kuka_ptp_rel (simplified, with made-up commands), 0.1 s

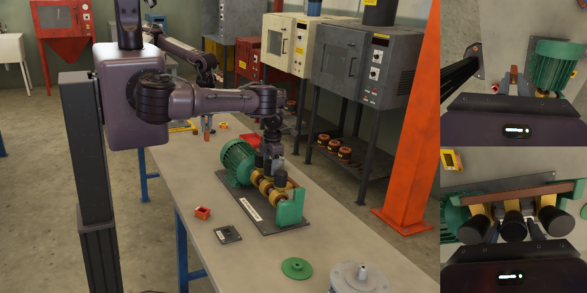R joints 84 1 -104 56 -75 2 149, 546 2 184, 0 0 -100, -5 -100 0, 57. L joints 116 63 -125 125 -74 2 59, 377 263 272, 0 0 -100, 100 0 0, 15. Torso joints 857. Base. Camera -99 -1091 850, 34 84 -42, 93 -36 1

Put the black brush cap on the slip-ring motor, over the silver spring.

R: GRIP(59.1)
L: GRIP(7.8)
